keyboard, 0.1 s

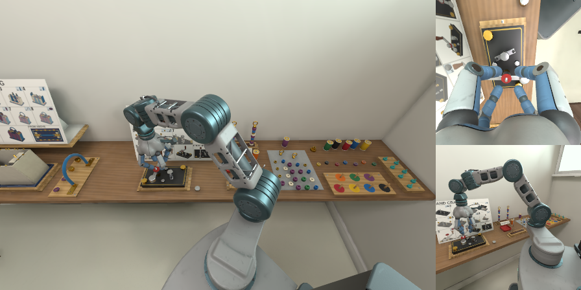R -264 602 491, 1 100 -1, -75 0 -66, 43, tips 0 -31 157, 31 0 158, 0 31 157, -31 0 158. Base. Head -43 45. Camera 744, 0 71 71, 100 0 0

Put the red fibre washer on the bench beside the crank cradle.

> a6 w2
